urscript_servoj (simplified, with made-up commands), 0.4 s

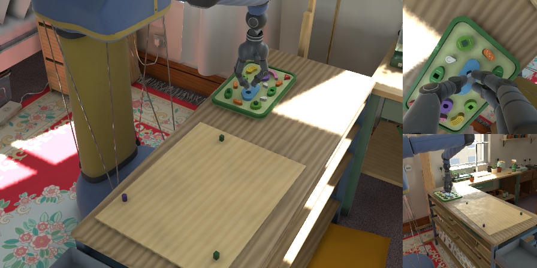R joints 98 5 -113 110 -67 0 -27, 577 127 74, -1 -2 -100, -76 -65 2, 6, tips 0 -16 177, 15 12 178, -15 14 178. Torso joints 789. Base. Camera 1455 -1329 1185, -47 62 -63, 79 61 1
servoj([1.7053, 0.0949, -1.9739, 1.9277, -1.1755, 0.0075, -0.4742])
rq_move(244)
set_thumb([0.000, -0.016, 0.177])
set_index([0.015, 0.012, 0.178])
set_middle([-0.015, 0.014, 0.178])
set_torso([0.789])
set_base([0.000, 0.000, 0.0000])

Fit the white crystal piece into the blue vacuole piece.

servoj([1.7026, 0.0949, -1.9745, 1.9264, -1.1732, 0.0040, -0.4755])
rq_move(255)
set_thumb([0.000, -0.009, 0.174])
set_index([0.015, 0.007, 0.176])
set_middle([-0.015, 0.010, 0.176])
set_base([0.000, 0.000, 0.0001])
